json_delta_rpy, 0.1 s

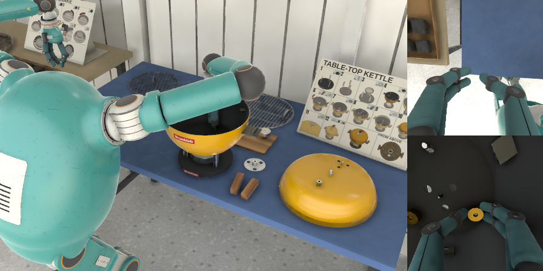R 476 -263 119, 2 0 -100, 85 52 2, 23, tips 0 -21 145, 12 17 146, -12 21 147. L 370 368 251, 0 -1 -100, 2 -100 1, 14, tips 0 16 145, 12 -15 146, -12 -15 146. Base. Camera -687 -912 987, 71 42 -57, 51 -86 -1

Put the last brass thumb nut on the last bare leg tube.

{"right": {"position": {"x": 0.0, "y": 0.4, "z": 0.2}, "rotation": {"roll": 0.0, "pitch": 0.0, "yaw": -9.9}, "grip": 0.17, "middle": {"middle_x": 0.0, "middle_y": -0.9, "middle_z": 0.3}}, "left": {"grip": 0.12}}
